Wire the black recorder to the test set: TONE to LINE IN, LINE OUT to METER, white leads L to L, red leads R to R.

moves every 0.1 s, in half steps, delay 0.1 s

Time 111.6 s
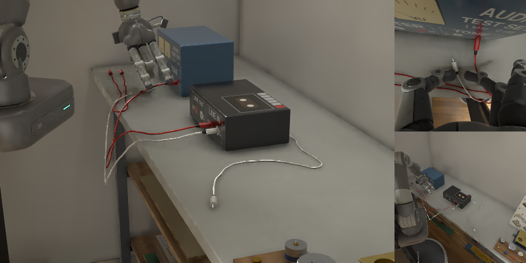C520 R459627710520598502538494408018t500478658i530622659m500520660r470624658e409498640

Rt500499500
R499500498501500502500i500501499
hold
hold
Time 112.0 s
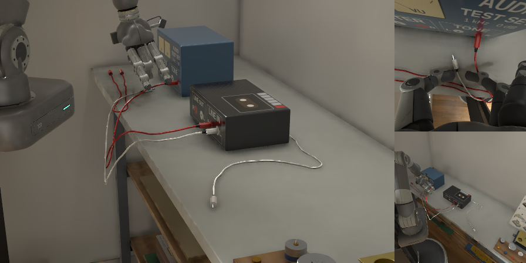C520 R458627710519598503539495408020t500477658i530625657m500520660r470624657e409497639

R502500499 B500500501
hold
R502500499 B500500503
R504498498 B500500505
R505498497 B500500506
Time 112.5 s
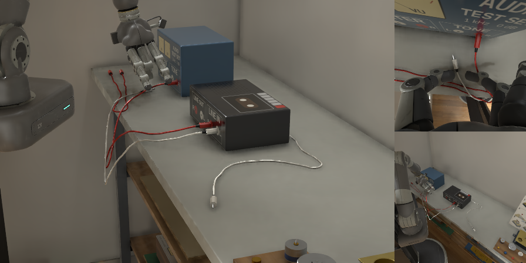C520 R458627710519598503539495408020t500477658i530625657m500520660r470624657e409497639

R508500494500502500500 B500500507
R510500493500504500500 B500500509
R511500492 B500500510
R515500490500504500500 B500500511
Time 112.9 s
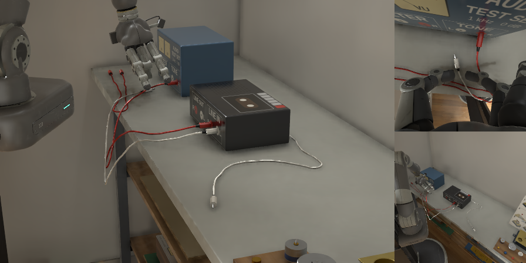C520 R457627711519598503540495408020t500477658i530625657m500520660r470624657e409497640

R519500488500504500500 B500500513
R518500486500504500500 B500500514
R519498485500504500500 B500500515
R523498483500506500500 B500500516
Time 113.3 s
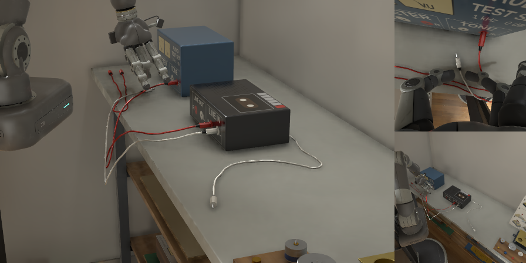C520 R456627711519598504541495409020t500477658i530625657m500520660r470624657e408497640

R527500482500506500500 B500500517
R528500481500506500500 B500500518
R528500481500508500500 B500500519
R530500480500508500500 B500500520
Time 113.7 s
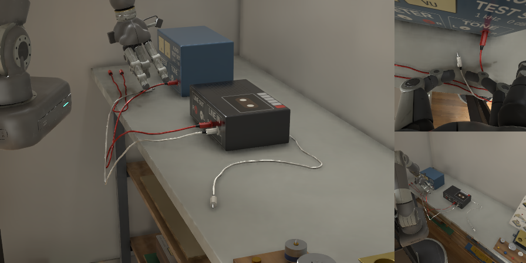C520 R455627712519598504541496409020t500477658i530625657m500520660r470624657e407497641

R534500478499508498500 B500500521
R535500477499508498500 B500500521
R534500475500508500500 B500500522
R536498474500508500500 B500500523
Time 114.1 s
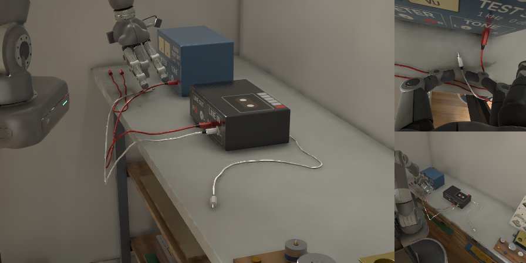C520 R455627712519598503541495409020t500477658i530625657m500520660r470624657e406497642

R536498474500510500500 B500500523
R538500473500510500500 B500500523
R540500472500510500500 B500500524
R540500472500510500500 B500500524
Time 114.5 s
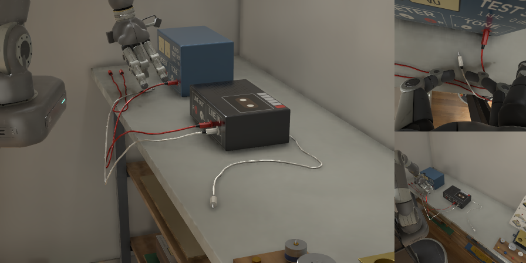C520 R455627712519598504541495409020t500477658i530625657m500520660r470624657e405496642

R540500472500510500500 B500500524
R542500472500510500500 B500500524
R542500473500510500500 B500500524
R541500474500510500500 B500500524
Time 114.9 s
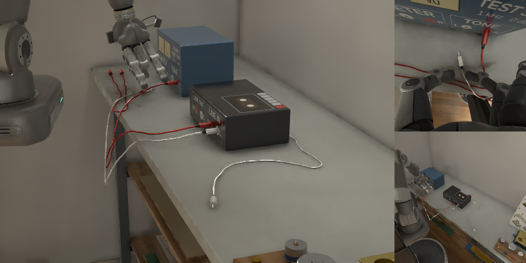C520 R455627712519598504541496409020t500477658i530625657m500520660r470624657e405496643

R542500472500510500500 B500500524
R542498472499508498500 B500500524
R542498472499508498500 B500500523
R540500472500510500500 B500500523
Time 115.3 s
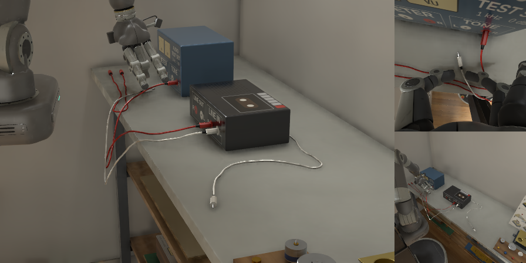C520 R455627712519598504542495409020t500477658i530625657m500520660r470624657e404495644

R540500472500510500500 B500500522
R538500473500510500500 B500500522
R536500474500510500500 B500500521
R537500476500510500500 B500500520
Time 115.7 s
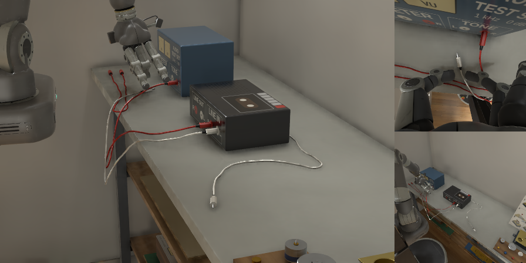C520 R456627711519598504541495409020t500477658i530625657m500520660r470624657e403495645

R537500476500508500500 B500500519
R536500474500508500500 B500500519
R533498476500508500500 B500500518
R530498480500508500500 B500500516
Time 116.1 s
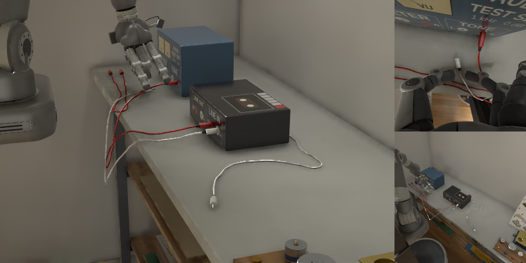C520 R457627711519598503540496408020t500477658i530625657m500520660r470624657e403495645

R530500480500506500500 B500500515
R530500480500506500500 B500500514
R527500482500506500500 B500500513
R523500483499506498500 B500500511
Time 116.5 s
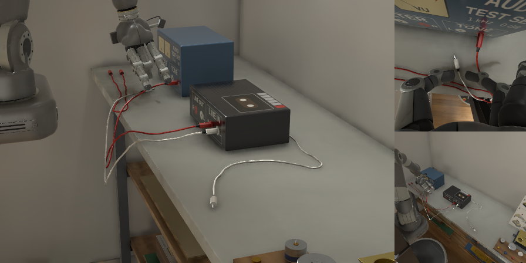C520 R458627710519598503540496408020t500477658i530625657m500520660r470624657e403495645

R521500484499506498500 B500500510
R519500485500506500500 B500500509
R518500486 B500500508
R515500490500502500500 B500500506
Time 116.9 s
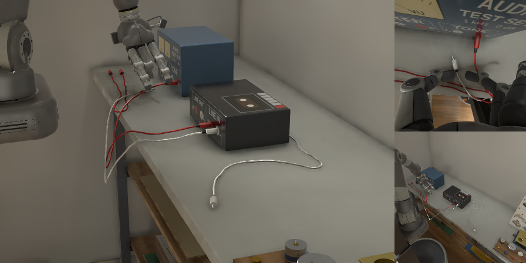C520 R459627709519598503538495408020t500477658i530625657m500520660r470624657e403495646

R511498492500504500500 B500500505
R511500492 B500500503
R510500493500502500500 B500500502
R506500495
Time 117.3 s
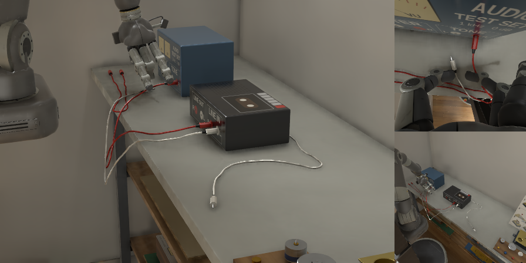C520 R460627709519598503538495407020t500477658i530625657m500520660r470624657e403495646

R505500497
R505500497500502500500
hold
hold
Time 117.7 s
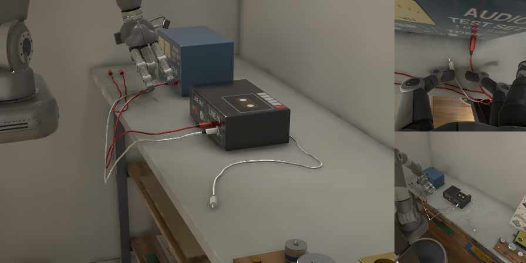C520 R461627708519598503537495407020t500477658i530625657m500520660r470624657e403495646

hold
R496500502
R493500504500498500500
R490500507
R487498509500496500500
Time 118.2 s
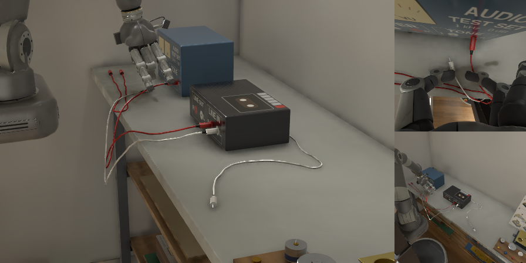C520 R460627709519598503537495407020t500477658i530625657m500520660r470624657e403495646

R489498508
R494500505
hold
R498500501
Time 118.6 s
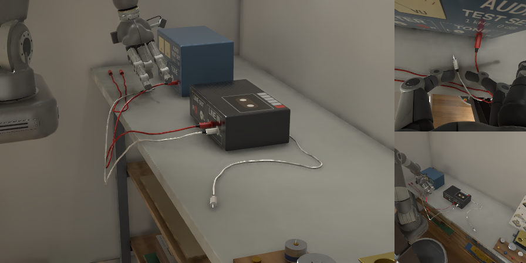C520 R458627710519598503539495408020t500477658i530625657m500520660r470624657e402495646

hold
hold
R501506502502494499500t500501500
R502514504505490497500t500503499i500498502m500497499r500498501
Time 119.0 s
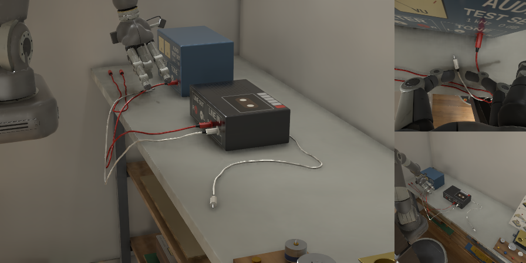C520 R458627711519598504540496409020t500477658i530625657m500520660r470624657e402495646

R501526506509488495500t500501500i500500501m500499500r500500499
R502538508509486495500t500502499i500498502m500496498r500499501
R502538504505492497500t500500501i500500499m500500501r500502499
R500532500t500503501m500497501
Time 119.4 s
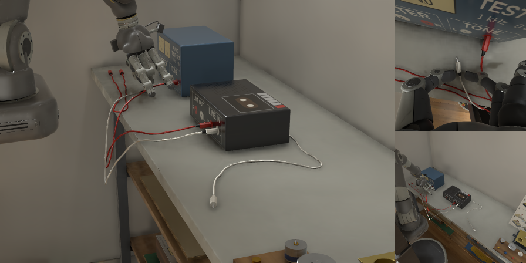C520 R458634712521597510548499412016t500479657i530623659m500518659r470624657e404497648

R498520501t500504500m500496501
R500510500t500505500m500495500
R500504500t500505500m500495500
Rm500495500
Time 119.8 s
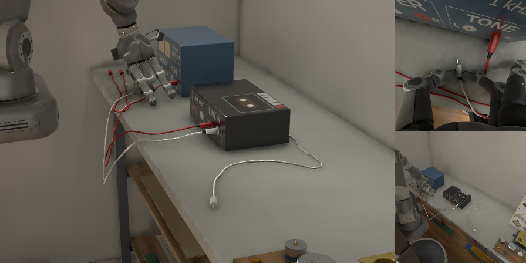C520 R458638712522597511548499412007t500483658i530619662m500514660r470625657e404498650

Rt500499500m500499500
Rt500503498i500504497m500494497r500498501
Rt500505497i500500499m500492496r500494505
Rt500504498i500498501m500494497r500494505
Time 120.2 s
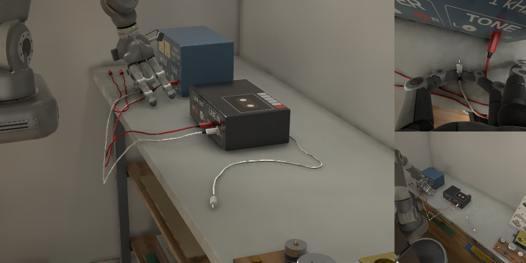C520 R458638712522597511548499412005t500483658i530620661m500512660r470623658e404498650

Ri500496503r500492506
Ri500492506m500493497r500492506
R500502500t500505497m500492496r500492506
R500502500503498501500t500506497i500492505m500491496r500492506
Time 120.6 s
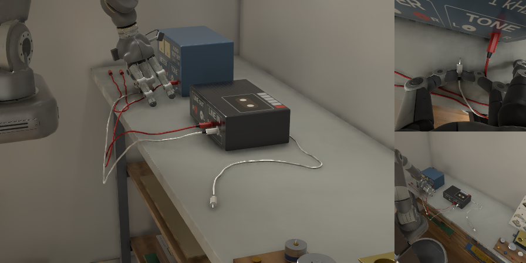C520 R458637712522597510548499412005t500483658i530614665m500512660r470619662e404498650

Ri500492505m500491495
R501500502t500507496i500492505m500490494
R501490502i500492505m500489494r500492506
R501478502t500508495i500492504m500488493
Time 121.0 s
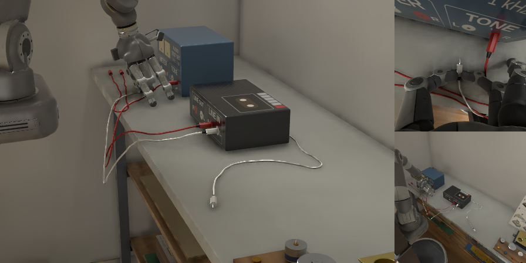C520 R458637712521597510548499412005t500483658i530605671m500512660r470617663e404497649

R501462497503502501500i500494503r500492505
R503446492500506500500i500495502r500492505
R508444476500518500500i500496502r500492505
R516452453500534500500r500492505
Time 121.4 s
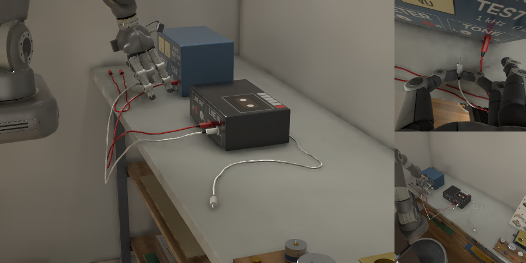C520 R459628711522597510545500411005t500483658i530598675m500512660r470607670e402493643

R526470428498550501500i500498501r500492504
R533490408499566503500
R539510401501574502500
R544522407500576500500r500496502
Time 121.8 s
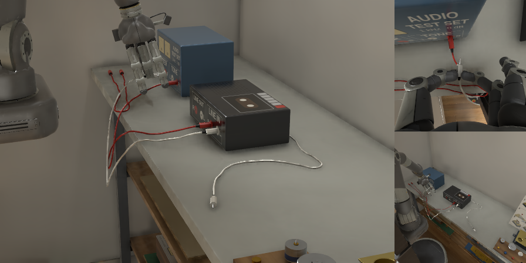C520 R465623693523597501504500400005t500483658i530595676m500512660r470598675e399490638

R547532426499576498500
R553538450499574498500
R552538475499562498500
R544532497497546499500e512546566
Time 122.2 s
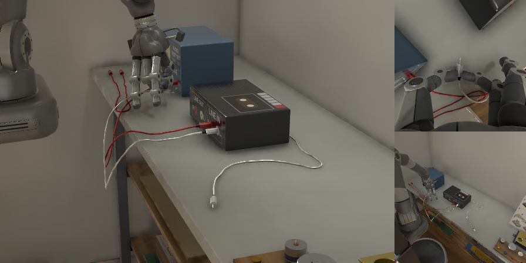C520 R477631678520597488445501417005t500483658i530595676m500512660r470595677e403496648

R531520507497530499500e503540557
R515512508497514499500e496526536
R506510503499504498500e495516521
R503516501e493514517
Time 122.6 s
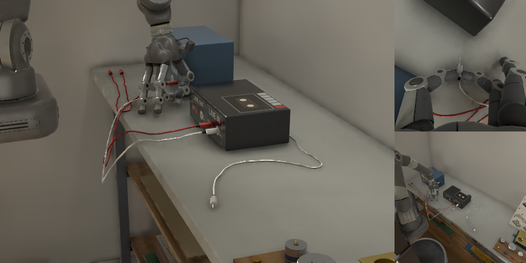C520 R481634679517597483433499426005t500483658i530595676m500512660r470598675e403503657

R501520502501500497500t500504498m500494497r500498501e495512516
R498520501t500500499m500499500r500498501e497508511
R497518499t500498500m500502500e495504503
Rt500497500m500503500e491500500
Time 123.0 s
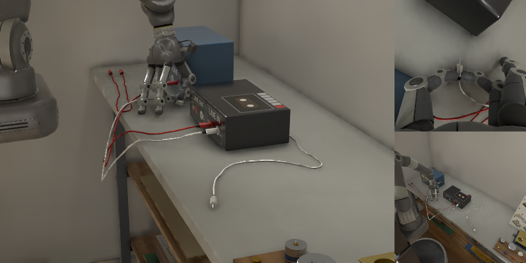C520 R482636680515597481433496426006t500483658i530595676m500512660r470602673e404505659

R495514498505500493500t500495500m500505500
Rt500494500i500508496m500508500r500503499
Rt500496500i500518490m500506500r500507496
Ri500520488r500515491
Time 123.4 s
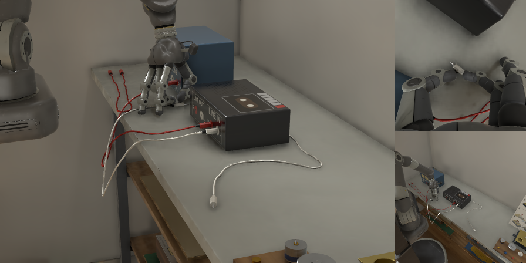C520 R482636680514597481433496426016t500478658i530599674m500518660r470604672e404505660

Ri500518488r500515490
Ri500513490r500515489
Ri500509493m500502501r500510491
hold
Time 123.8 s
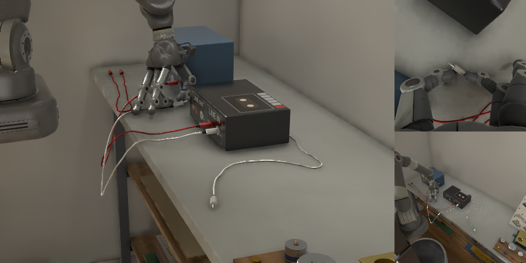C520 R481637680517597483432498426019t500477658i530621660m500519659r470622660e403505659

Rr500502498
hold
R499500498m500503502r500499501
R499496498
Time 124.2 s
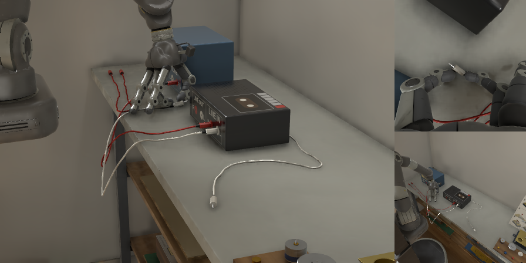C520 R481637680518597483432500426020t500477658i530624657m500520659r470625656e402504659

R502486499501502502500i500500499m500502502
R502472499503506505500m500500501
R503462496505512509500i500501499m500499500
R504458495506518511500m500498499
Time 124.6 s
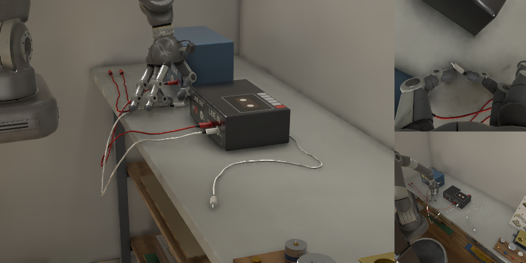C520 R481633680515598484430499429022t500477658i530624657m500522661r470625657e403502656

R503468496506516511500
R502482499505510509500
R502492499503506505500
hold
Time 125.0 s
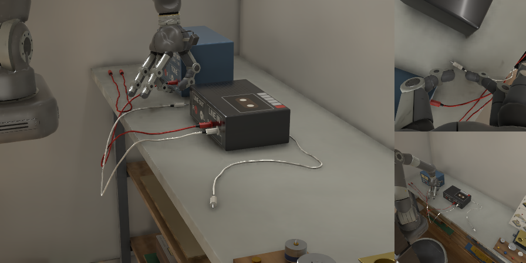C520 R482627679506599487423496436021t500477658i530625657m500521660r470625657e406500653

hold
hold
R501500497500494500500
R501500493500486500500
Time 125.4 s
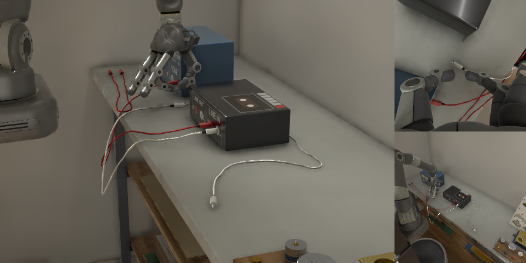C520 R482627679506599487424496435020t500477658i530625657m500521660r470625657e406500653

R501500484502468499500
R501500479502448499500
R501500484502432499500
R502500495500422500500
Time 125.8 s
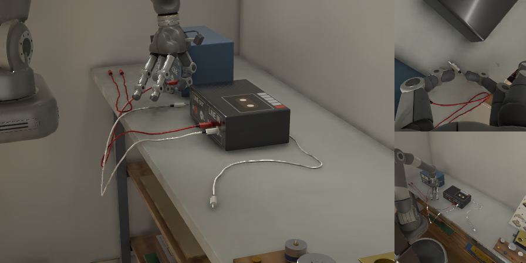C520 R482627675511599492460497408020t500477658i530625657m500521660r470625657e408495646

R501500506500428500500
R499500516500444500500
R499500516500466500500
R498500510497482499500
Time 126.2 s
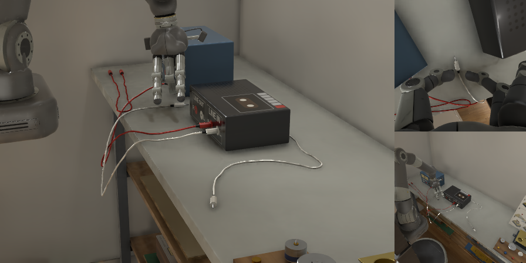C520 R482627678514599496494497400020t500477658i530625657m500521660r470625657e410493641

hold
hold
hold
R500508500
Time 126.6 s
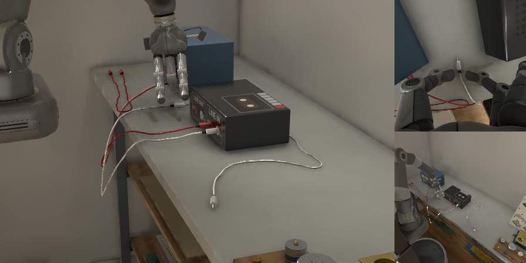C520 R482627678514599496497496400020t500477658i530625657m500521660r470625657e410493642

R500516500
R502532499501500502500
R502544499
R501544502
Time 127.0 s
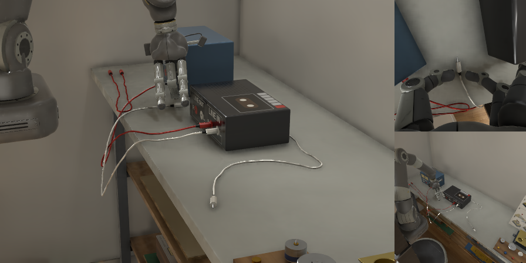C520 R483634678513599496497496400020t500477658i530625657m500521660r470625657e412496645

R498536501502500499500t500504500m500496500
R499524498t500505500m500495500
R502512499m500495500
Rt500503500m500495500
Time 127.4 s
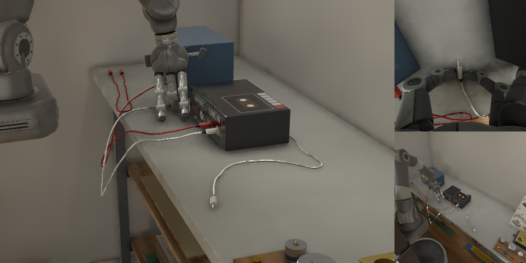C520 R483639679514599497497497400011t500481657i530625657m500516660r470625657e414498648

Rt500503500m500495500
Rm500499500
Rt500500499i500499501m500497499r500499501
Rt500503498i500494505m500492495r500494505
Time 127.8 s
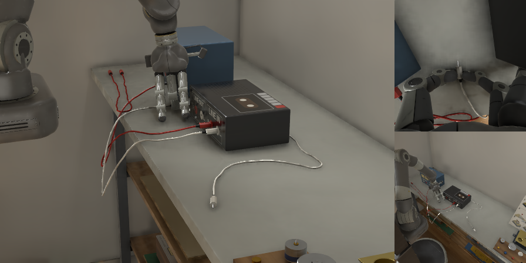C520 R483639679514599497497497400008t500482657i530624657m500514660r470624657e414498648

Rt500506496i500493506m500486492r500493506
Rt500507496i500493506m500486492r500493506
R499500498t500509496i500492506m500486493r500492506
R497496499i500492506
